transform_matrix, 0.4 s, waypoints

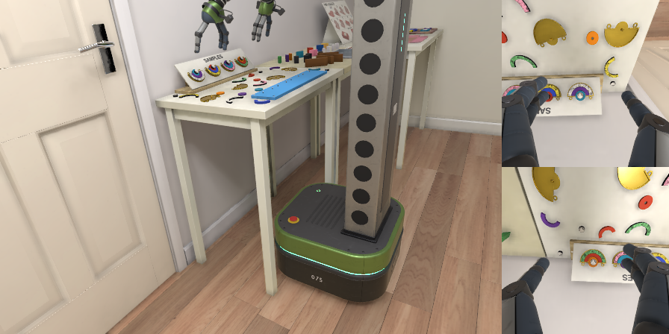R 438 -181 967, 28 0 -96, -13 99 -4, 109, tips 0 -64 146, 12 62 147, -12 62 147. L 440 179 967, 28 0 -96, 13 99 4, 110, tips 0 64 146, 12 -63 147, -12 -63 147. Base. Camera -399 1168 1087, 53 -73 -44, -83 -55 -9
right matrix: -0.949 -0.134 0.284 0.438 -0.140 0.990 0.001 -0.181 -0.281 -0.038 -0.959 0.967; gripper: 0.109; thumb: 0.000 -0.064 0.146; index: 0.012 0.062 0.147; middle: -0.012 0.062 0.147
left matrix: -0.951 0.132 0.280 0.440 0.139 0.990 0.003 0.179 -0.277 0.042 -0.960 0.967; gripper: 0.110; thumb: 0.000 0.064 0.146; index: 0.012 -0.063 0.147; middle: -0.012 -0.063 0.147
base: 0.000 0.000 0.000

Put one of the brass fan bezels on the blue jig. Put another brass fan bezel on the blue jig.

right matrix: -0.951 -0.133 0.281 0.443 -0.138 0.990 0.004 -0.181 -0.278 -0.035 -0.960 0.965
left matrix: -0.952 0.132 0.276 0.444 0.138 0.990 0.003 0.181 -0.273 0.041 -0.961 0.965; index: 0.012 -0.062 0.147; middle: -0.012 -0.062 0.147
base: 0.002 0.000 0.000
